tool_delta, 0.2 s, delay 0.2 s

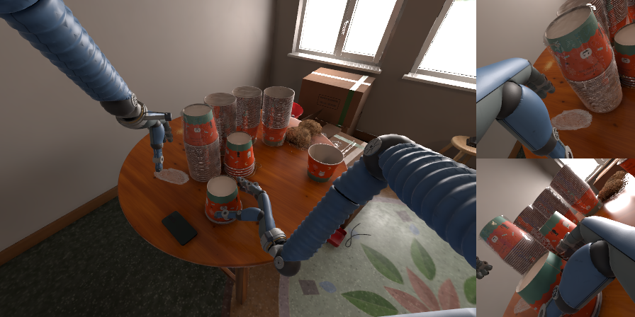R -27 662 551, -87 14 47, 46 -9 88, 154, tips 27 -16 197, 37 166 199, 7 166 199, -22 166 194. L -299 512 665, 0 100 0, 8 0 -100, 154, tips 26 17 196, 37 -167 198, 7 -168 200, -22 -169 194. Head -5 39. Camera 1516, 0 64 77, 100 0 0

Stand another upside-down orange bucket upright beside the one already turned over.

R487497537499499500492t500507501i500494500m500495500r500494500 L500500500500500500500
